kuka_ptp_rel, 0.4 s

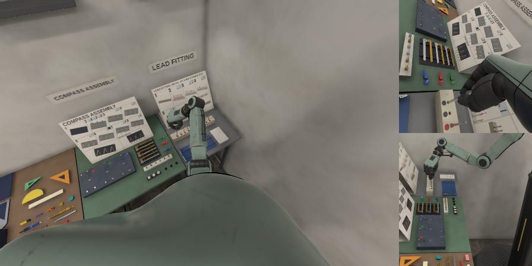R joints -17 28 78 40 -94 -76, 594 302 931, 6 7 -100, -15 99 6, 0, tips 20 47 148, 23 66 150, 8 54 76, -14 52 67. Torso joints 721. Base. Head 14 56. Camera 99 17 1689, 54 14 -83, 25 -97 0

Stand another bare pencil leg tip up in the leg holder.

PTP_REL {A1 -2.17, A2 -8.78, A3 13.83, A4 -11.16, A5 11.34, A6 25.65}
